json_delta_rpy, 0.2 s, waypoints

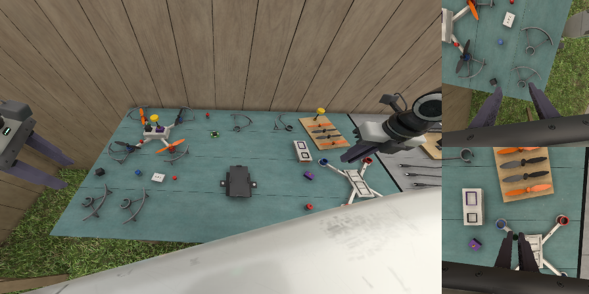R 308 -515 74, 11 -4 -99, -40 -92 -1, 12. L 410 350 162, 0 0 -100, -100 -10 0, 60. Base. Camera 142 -17 515, 58 -14 -80, -23 -97 0

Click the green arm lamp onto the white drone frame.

{"right": {"position": {"x": -26.5, "y": -91.4, "z": -15.0}, "rotation": {"roll": -0.5, "pitch": 0.0, "yaw": -16.6}, "grip": 0.00}, "left": {"position": {"x": -0.8, "y": -0.6, "z": 0.1}, "rotation": {"roll": 0.2, "pitch": -0.1, "yaw": 0.9}}}
